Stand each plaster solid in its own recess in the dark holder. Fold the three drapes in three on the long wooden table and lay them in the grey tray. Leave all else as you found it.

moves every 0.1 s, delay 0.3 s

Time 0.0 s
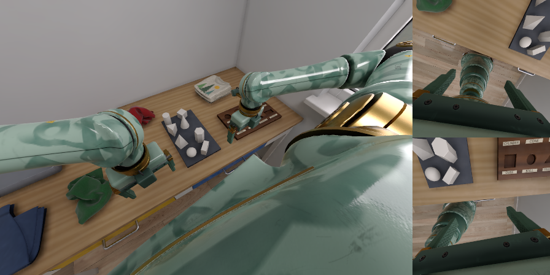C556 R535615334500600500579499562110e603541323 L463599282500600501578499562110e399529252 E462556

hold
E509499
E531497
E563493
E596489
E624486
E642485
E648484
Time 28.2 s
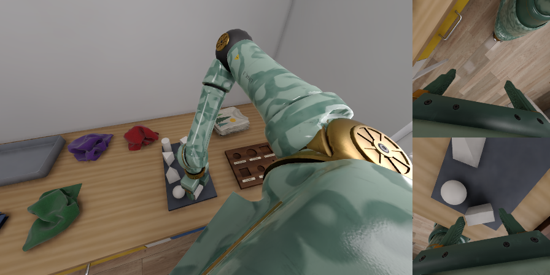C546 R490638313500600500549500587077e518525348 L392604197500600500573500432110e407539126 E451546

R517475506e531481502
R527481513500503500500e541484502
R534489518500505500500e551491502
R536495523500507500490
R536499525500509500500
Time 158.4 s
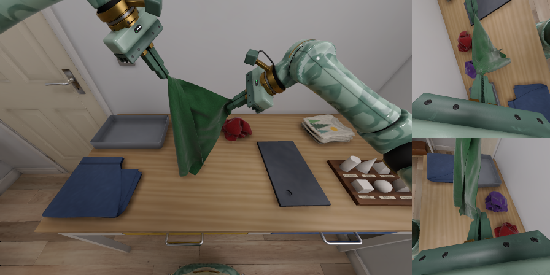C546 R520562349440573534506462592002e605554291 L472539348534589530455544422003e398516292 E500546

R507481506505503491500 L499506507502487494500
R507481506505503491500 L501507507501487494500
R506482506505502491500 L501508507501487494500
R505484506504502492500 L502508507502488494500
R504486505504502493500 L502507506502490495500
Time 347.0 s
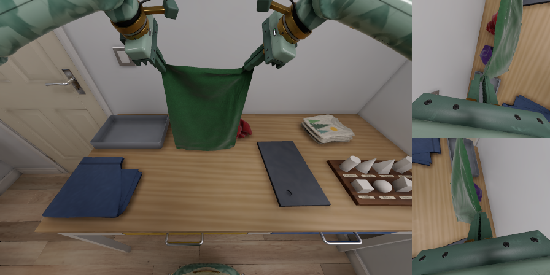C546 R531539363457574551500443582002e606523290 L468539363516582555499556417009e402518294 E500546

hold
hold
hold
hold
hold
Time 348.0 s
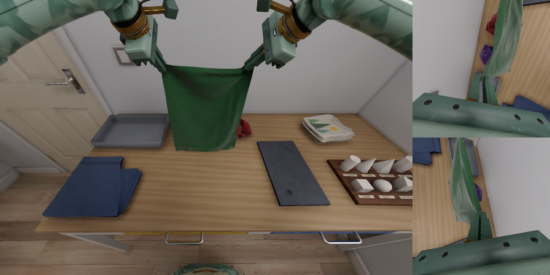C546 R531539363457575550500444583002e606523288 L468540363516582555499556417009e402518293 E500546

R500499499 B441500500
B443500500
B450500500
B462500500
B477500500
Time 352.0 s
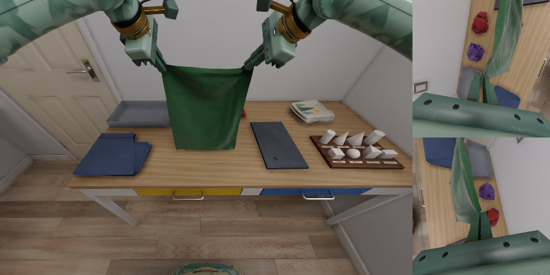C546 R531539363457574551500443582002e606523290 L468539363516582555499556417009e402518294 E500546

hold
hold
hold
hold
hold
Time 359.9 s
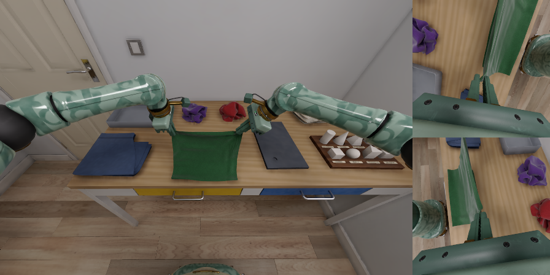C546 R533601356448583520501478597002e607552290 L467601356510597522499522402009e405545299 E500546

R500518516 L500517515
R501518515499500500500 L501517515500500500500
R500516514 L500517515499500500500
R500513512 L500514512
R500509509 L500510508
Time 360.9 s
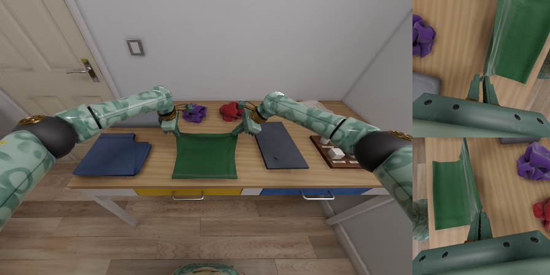C546 R533615369448583518501480598002e595559296 L467615369511597520499520402009e416553302 E500546

hold
R500502496500500499500 L499501497500499500500
R499504493 L498504493501499500500
R498508488502501498500 L497508488502500500500
R497510485503501498500 L497511484502500500500
R497511483503500498500 L496511483503500500500
R498511483502500498500 L496511483503500500500
R499512483502500498500 L497512483502500500500
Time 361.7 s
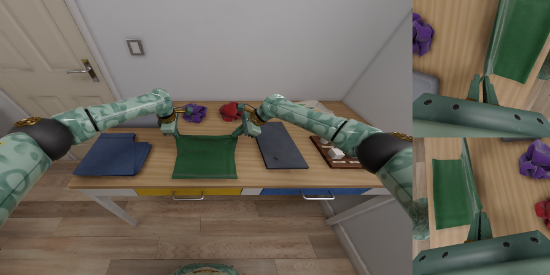C546 R532618365450584520501478598002e598560293 L466618366510597522500522402009e411555300 E500546

R499512483502500499500 L498512483502500500500
R500511483503500500500 L499511483503500500500
R500511483503500500500e511502492 L500511483503500500500
R500511483503500500500 L500511484503500500500e492503495
R499511483502500500500 L500512484502500500500
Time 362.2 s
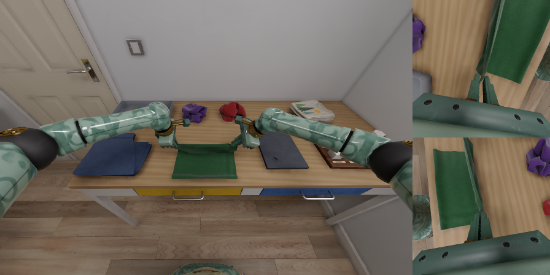C546 R531624357453585524500473596002e603562289 L465624357510596527500527404009e404558296 E500546

R500512483502500500500 L500512483502500500500
R500512483503500500500 L500512483503500500500
R500511484504500500500 L500511484504500500500
R500512484504500500500 L500511484504500500500
R500513484505500500500 L501512484505500500500
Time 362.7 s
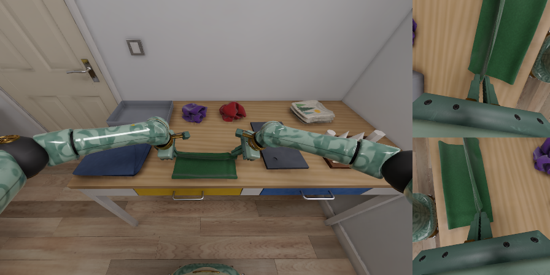C546 R531630348453584528501469595002e608565285 L465630349510594531500532405009e400561292 E500546

R500513484506500500500 L500513484506500500500
R500512484507500501500 L500513484507500500500
R500512484507500500500 L500512484507500500500
R500512484507500500500 L500512484507500500500
R499511484507500500500 L500511484507500500500
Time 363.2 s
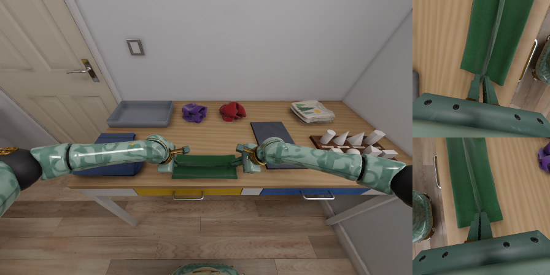C546 R531637340453581536501460592002e612570278 L465637341510591540500540409009e396567288 E500546

R499509487506500500500 L500509487506500500500
R500506490505500500500 L500506490504500500500
L500503494
L500501498501500500500
hold
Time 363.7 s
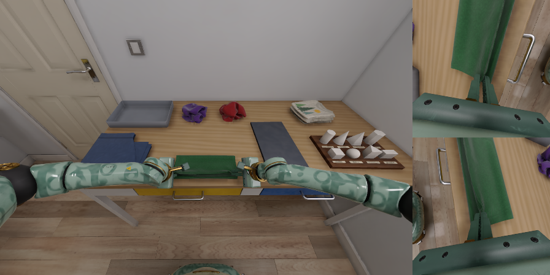C546 R531643333453576545500450586002e614576271 L465643333509586551500551414009e394573283 E500546

hold
hold
R500499499500500500513 L500498500500500500510
R500498499500500500516
L500498499
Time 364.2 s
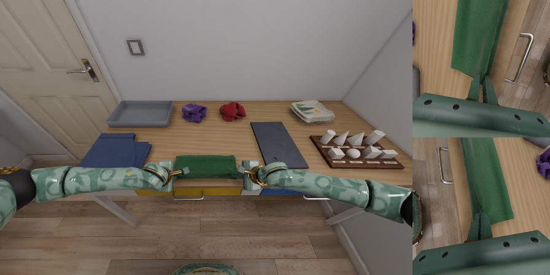C546 R531643332453576546500448586002e614577271 L465643332509585552500552415009e394573283 E500546

R500497499500500500506 L500497498500500500504
R503493496 L499493496
R506488494500500500508 L499489495500500500508
R506487496499501499500 L499487496499500500500
R504488500497501497505 L500487499498500500506
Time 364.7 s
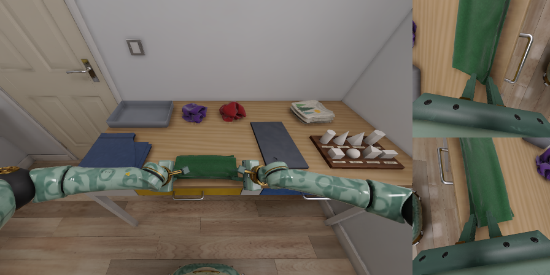C546 R532642331453576546500449586024e615576270 L464642332510585552500552415023e393572282 E500546

R502491504494502494500 L501490503494500501500
R500494506491502491505 L502492505491500501505
R498496508490503490500 L502494507490500501500
R496497509491503491504 L502496509489500501505
R495498510491503491500 L503497511489500501500
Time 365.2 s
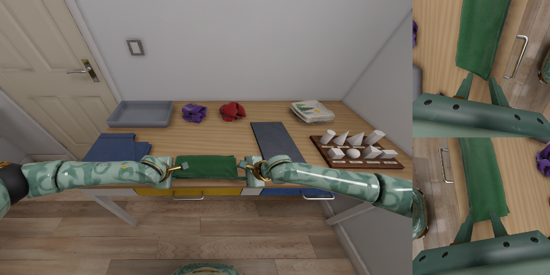C546 R534637332460582541499455590042e615571274 L465636332509589545500545411042e393568285 E500546

R495497511491503490505 L504497512489500501505
R496497511491503490500 L503498512490500502500
R496497511491503491505 L503498511490499501505
R496498510491503491500 L503499511490499501500
R496498510491503490504 L503500512489500501503
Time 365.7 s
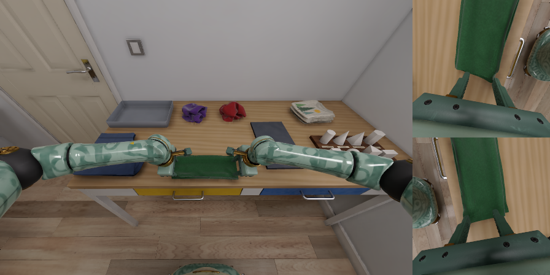C546 R531635337477593527498472596051e604568286 L466635337507596527499527404052e399564291 E500546

R497500511490503490500 L503501513490500502500
R498501512490503491500 L502501513490500503500
R498503512491502493500 L501503511492500503500
R499504511493501495500 L500505509493500503500
R500505508494500496500 L499505507495500503500
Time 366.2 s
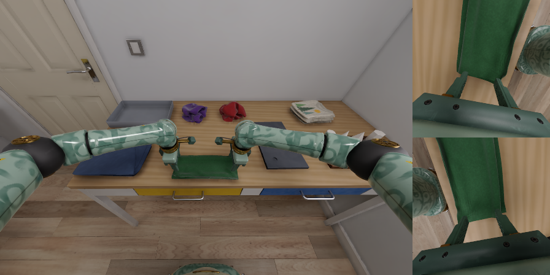C546 R530635343494599510500490599060e590564296 L468635344504600508499508400060e409562297 E500546

R500505506496500498500 L500504505497500502500
R500503503498500499500
hold
L500499499500499500500
hold
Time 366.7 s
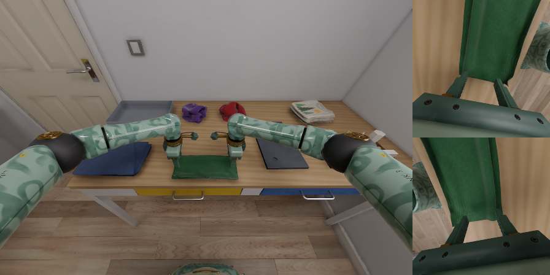C546 R529638347499600500500500600060e581564299 L468637347500600500499500400060e417563300 E500546

L500500500500500500500
hold
hold
R501502499500500500497 L500502499500500500497
R501506499500500500492 L500506498500500500492
R502510498 L501510497
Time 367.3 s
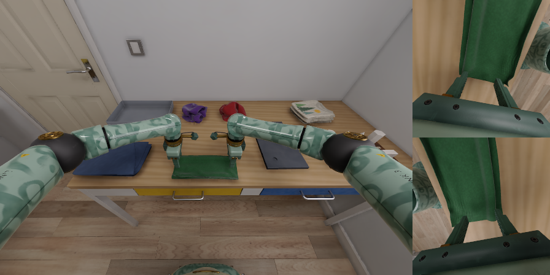C546 R529638347500600500500500600060e581564300 L468637347500600500500500400060e417563300 E500546

R501513497500500500495 L501512497500500500495
R502514496 L501513497
R502514497 L501513496
R502510498 L501511497
R501506498 L500506498501500500500
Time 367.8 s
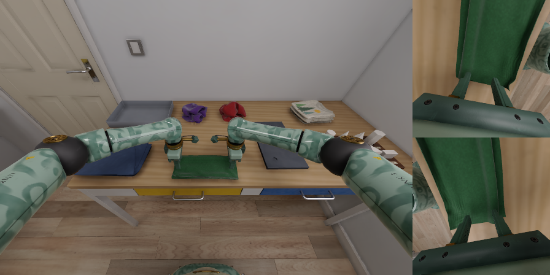C546 R530643346500600500500500600047e580567299 L468643346500600499500499400047e418566299 E500546

L500502499
R500501499500500500497
L500500500500500500497
hold
hold
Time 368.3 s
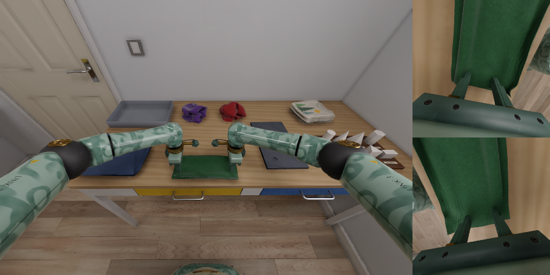C546 R531646345500600500500500600045e580569298 L468646346500600500500500400047e418568298 E500546

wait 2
L500500499
R500500500 L500501499
R500501500
R500502499 L500502500
R500502499 L500502500
L500502499
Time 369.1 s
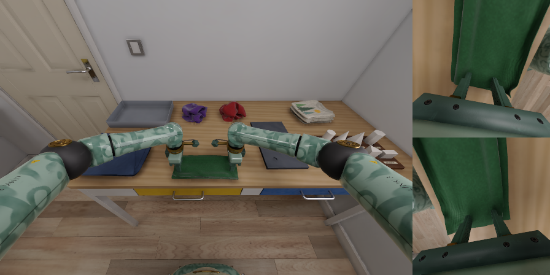C546 R530647346500600500500500600044e580569298 L468647346500600500500500400044e418568298 E500546

R500502500 L500502499
hold
R500501498 L500502498
R500501495 L500502495
R500501491 L500502491
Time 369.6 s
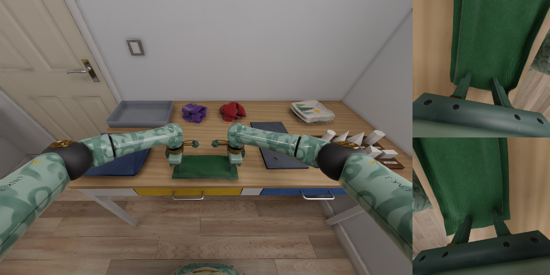C546 R530648346500600500500500600044e580569298 L468647346500600500500500400044e419569298 E500546

R500501487 L499502487
R500501485 L499502484
R500502485 L500502484
R500501485 L500502484
R501501484 L500502484
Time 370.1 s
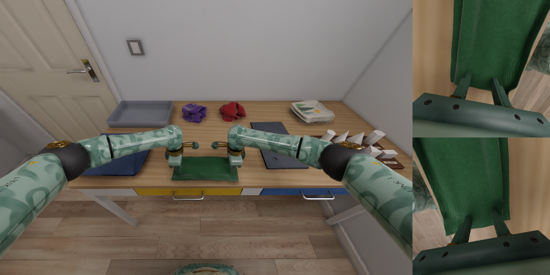C546 R530647342500600500500500600044e583569297 L468647342500600501500501400044e415569297 E500546

R501502484 L499502484
R501502484 L500502484
R500502486 L500502485
R500502488 L500502488
R500501492 L499502492
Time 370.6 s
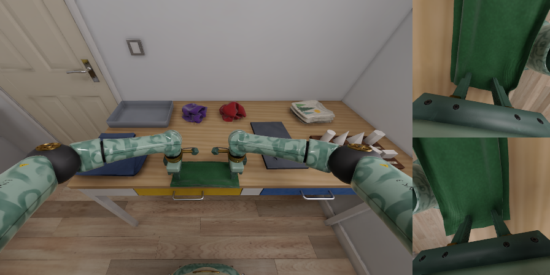C546 R530647335500600501500499600044e587570295 L468647335500600501500501400044e411569296 E500546

hold
L500502498
hold
hold
hold
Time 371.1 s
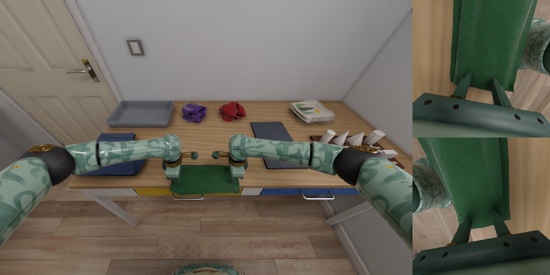C546 R530647331500600500500500600044e588570295 L468647331500600501499501400044e410569295 E500546

hold
hold
hold
hold
R501495497501500500500 L500495497501500500500
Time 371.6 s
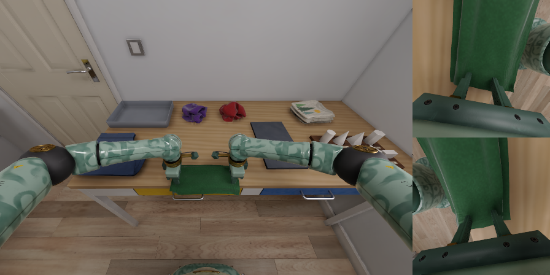C546 R530647331500600500500500600044e588570295 L468647331500600501500501400044e410569295 E500546

R501488495503500500500 L501488495502500500500
R500480493505500500500 L501481493505500500500
R500477491506500500503 L501477491507500500503
R500480489510500500500 L500480488510500500500
R501485487513500500500 L501486487513500500500
